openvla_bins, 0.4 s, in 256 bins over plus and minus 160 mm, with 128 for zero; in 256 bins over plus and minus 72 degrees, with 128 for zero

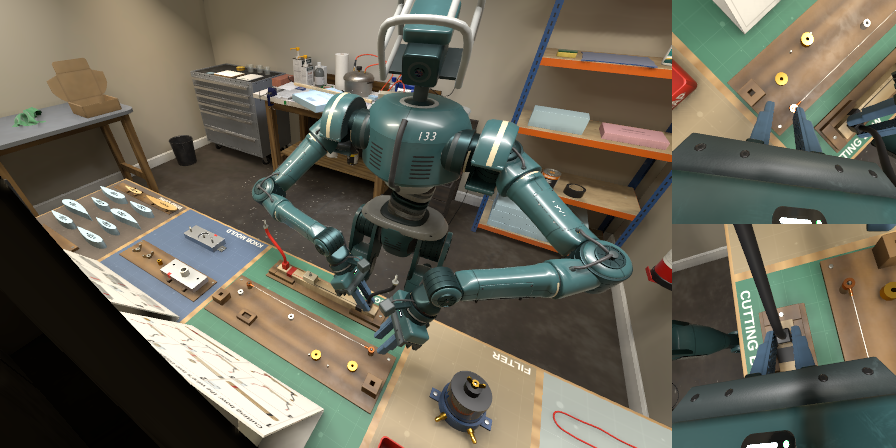R 87 218 842, 50 83 25, -51 52 -68, 21. L 104 268 694, -47 71 52, -7 -62 78, 27. Base. Camera 740, 1 -79 -62

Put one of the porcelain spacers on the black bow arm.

124 123 126 128 128 128 79 128 128 128 128 128 128 62 128 128 128
